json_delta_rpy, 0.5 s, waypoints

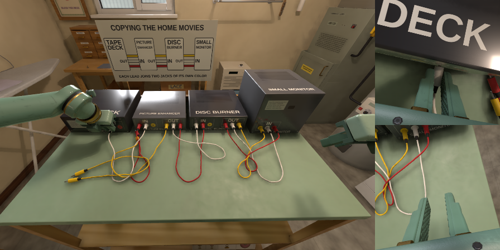R 425 -378 175, 45 -1 -89, 0 -100 1, 22. L 617 324 47, 44 0 -90, 0 -100 0, 11. Base. Head 0 41. Camera 176 0 453, 75 0 -66, 0 -100 0

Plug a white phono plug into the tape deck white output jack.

{"right": {"position": {"x": 2.0, "y": -0.1, "z": -1.0}, "rotation": {"roll": 0.0, "pitch": 0.1, "yaw": 0.0}}, "left": {"position": {"x": 6.9, "y": 0.6, "z": 0.3}, "rotation": {"roll": 0.1, "pitch": -1.0, "yaw": -0.1}, "grip": 0.00}, "base": {"forward": 0.3, "left": 0.0, "turn_left": 0.0}}
